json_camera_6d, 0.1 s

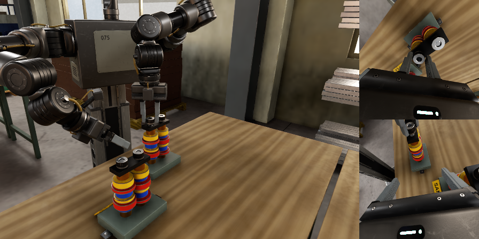R -200 55 738, 46 41 79, 78 25 -58, 110. L -99 -3 848, -2 93 37, 100 3 -2, 33. Base. Camera 518, 2 -93 -37
{"right": {"position": [-0.200, 0.055, 0.738], "rotation": [0.436, -0.876, 0.204, 0.776, 0.252, -0.578], "gripper": 0.110}, "left": {"position": [-0.099, -0.003, 0.848], "rotation": [0.028, -0.372, 0.928, 0.999, 0.028, -0.019], "gripper": 0.033}, "base": [0.000, 0.000, 0.000]}

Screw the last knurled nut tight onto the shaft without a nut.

{"right": {"position": [-0.200, 0.055, 0.738], "rotation": [0.436, -0.876, 0.204, 0.776, 0.252, -0.578], "gripper": 0.110}, "left": {"position": [-0.100, -0.004, 0.849], "rotation": [-0.137, -0.372, 0.918, 0.990, -0.035, 0.134], "gripper": 0.000}, "base": [0.000, 0.000, 0.000]}
